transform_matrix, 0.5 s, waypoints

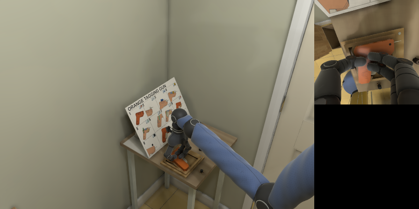R 647 -619 33, 1 0 -100, -56 -83 -1, 1, tips 0 -12 156, 15 12 157, -15 12 157. Base. Camera 372 378 1056, 30 -78 -56, -94 -35 -1
matrix: 0.827 -0.561 0.015 0.647 -0.562 -0.827 0.005 -0.619 0.010 -0.012 -1.000 0.033; gripper: 0.001; thumb: 0.000 -0.012 0.156; index: 0.015 0.012 0.157; middle: -0.015 0.012 0.157
base: 0.000 0.000 0.000

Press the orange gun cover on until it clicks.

matrix: 0.828 -0.560 0.012 0.647 -0.560 -0.828 0.011 -0.618 0.004 -0.016 -1.000 0.033; gripper: 0.000; thumb: 0.000 -0.010 0.156; index: 0.015 0.010 0.159; middle: -0.015 0.009 0.158
